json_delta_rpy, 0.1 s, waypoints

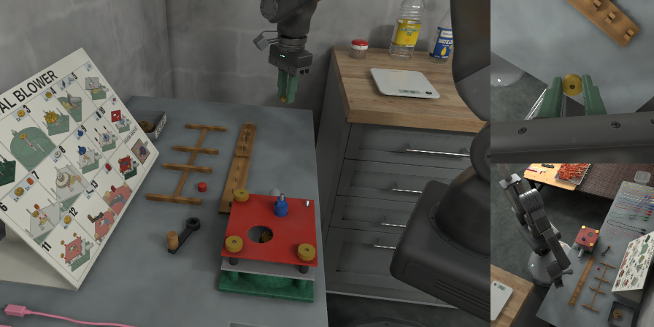R 547 -129 139, 0 0 -100, 93 -37 0, 24. Base. Camera 145 662 514, 46 -70 -55, -82 -57 3

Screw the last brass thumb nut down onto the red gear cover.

{"arm": {"position": {"x": -61.8, "y": 84.4, "z": 9.6}, "rotation": {"roll": 0.0, "pitch": 0.5, "yaw": 26.8}, "grip": 0.00}, "base": {"forward": 0.7, "left": 0.3, "turn_left": 0.0}}
